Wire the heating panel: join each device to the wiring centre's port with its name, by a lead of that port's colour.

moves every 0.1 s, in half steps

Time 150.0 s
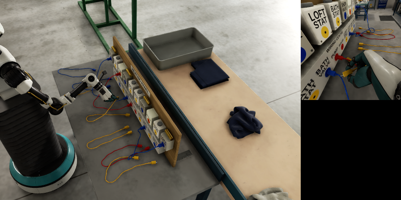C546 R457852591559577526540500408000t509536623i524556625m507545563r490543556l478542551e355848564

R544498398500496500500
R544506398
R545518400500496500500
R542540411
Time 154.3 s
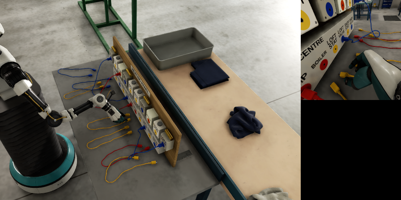C546 R473865559558577528544500410015t515525625i515568626m507544574r490540566l479539560e362840534

R503504501500492500500
R509510500500486500500
R512514500500482500500
R514520504500484500500
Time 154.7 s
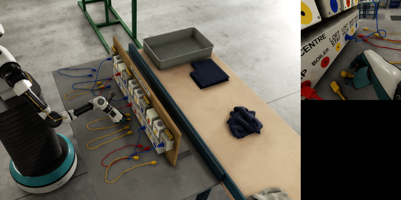C546 R475867560555577534552500415015t515525625i515568626m507544574r490540566l479539560e362840533

R512524505500488500500
R508520507
R503512505
hold
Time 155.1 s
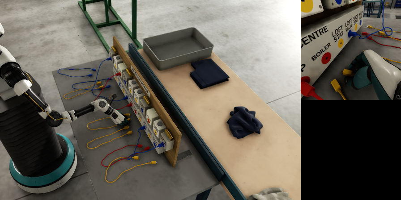C546 R477872561553577536556500417015t515526625i515568626m507544574r490540566l479539560e362840534

hold
hold
Rt500505500i500494500
hold
Rt500505500i500494500
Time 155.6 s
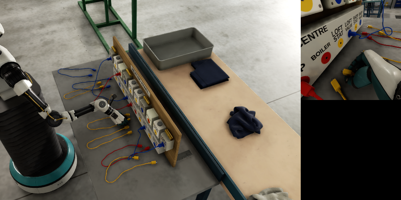C546 R477872561553577536555500417009t515530625i516563626m507544574r490540566l479539560e362840534

Rt500505500i501493500
Rt500505500i501494500
Rt500505500i501493500
Rt500508498i501491497m500500499r500500499l500500499
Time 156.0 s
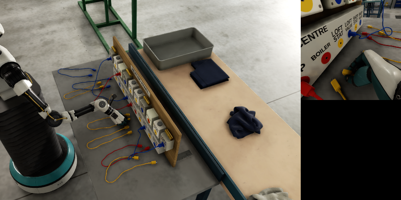C546 R477872560553577536555500417004t515532625i516559627m507544574r490540566l479539560e362840534

Rt501516494i502483493m500500497r500500497l500500497
R498498501t502523490i504477489l501500497
Ri504478490m500500497r500500497
Rt502525491i504477490m500500497r500500497l501501497
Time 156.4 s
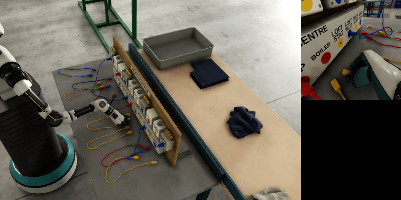C546 R477872561553577536555500417002t515533624i518558626m507544570r490540563l479539557e362840534

Rt503524491m500500497r500500497
Rm500500497r500500497l500500498
Rm500500497r500500497l500500498
hold
R497494499t504523491m500500497r500501498l500501498
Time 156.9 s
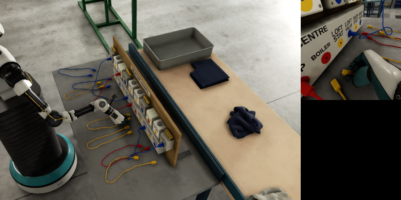C546 R477872561553577536555500417002t515534624i519558626m507544566r491540558l479540553e362840534

R494480497
R488462495
R485438494500502500500t505523491m500501498r499501499l500501499
R486422496500506500500
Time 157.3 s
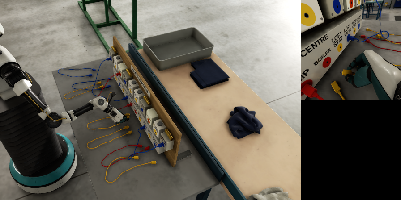C546 R475864559554577535555500416002t515534624i519558626m507544563r490541557l479541552e362839531

R491404496500510500500
R492396498500514500500t505523491r500501499l500501499
R492388498500516500500
R492390498500516500500
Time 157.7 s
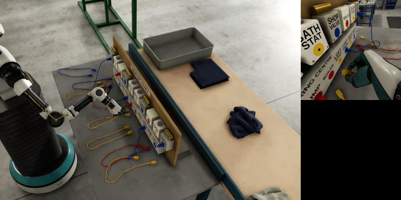C546 R474844558557577530546500411003t516534624i519558626m507545563r490542556l478542551e367834528

R496390500500516500500
R502396504500514500500
R517422511500512500500
R532456517
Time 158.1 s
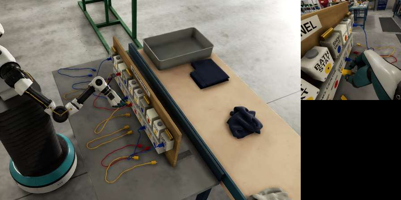C546 R476827559559577525538501408003t516534624i519558626m507545563r490542556l478542551e374829535

R536486519500504500500t506523491r500501500
R527498515
R514500508
R502498504499500498500
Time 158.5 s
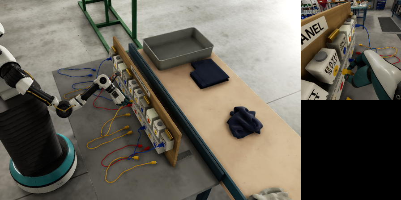C546 R481827562559577524537501407003t518534624i519558626m507545563r490543556l478542551e378828544

hold
hold
hold
hold
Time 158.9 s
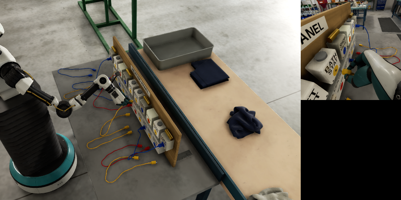C546 R481827562560576524537500407003t518534624i519558626m507545563r490543556l478542551e378829545

hold
R502494504499498503500
R507494505497496504500
R510494506
R510496506
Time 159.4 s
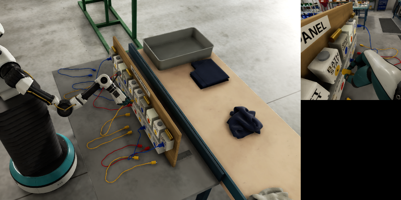C546 R483827563558578524539500408003t518534624i519558626m507545563r490543556l478542551e379828547

R507496505500502500500
R506494506500504500500
R504494507500510500500
R505494509500512500500
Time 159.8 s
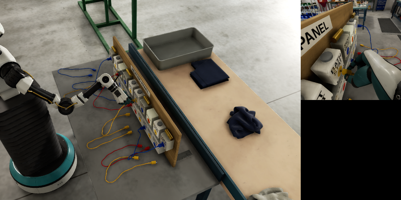C546 R484827564558578523536500407003t518534624i519558626m507545563r490543556l478542551e380827551

R502496508500510500500
hold
hold
R501496502
